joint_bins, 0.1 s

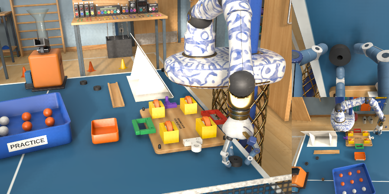R joints -92 66 -13 75 18 40 103, 119 551 19, 0 0 -100, 86 -51 0, 53, tips 0 -35 147, 30 17 146, -30 17 146. Torso joints 592. Base. Camera 499 1306 566, -13 -92 -37, -99 16 -5

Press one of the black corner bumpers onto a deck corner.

128 128 128 128 128 128 128 84 128 132 128 124 126 128 131 127 128 128 128 128 128
